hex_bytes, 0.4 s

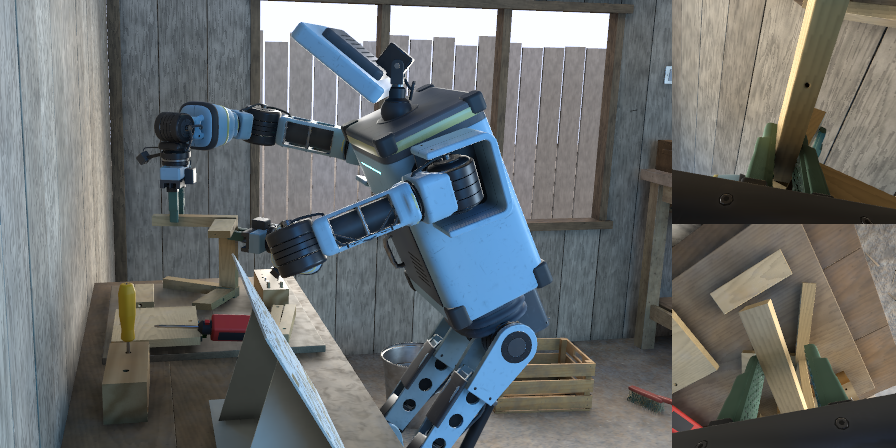R -367 393 1910, 1 100 1, 7 -1 100, 40. L -253 432 1910, -92 -4 38, -38 3 -92, 15. Base. Camera 1405, 0 21 98, 100 -2 0

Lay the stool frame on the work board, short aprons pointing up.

7BC9F57F68177FFBFEA26800800800800800800EF9800800800
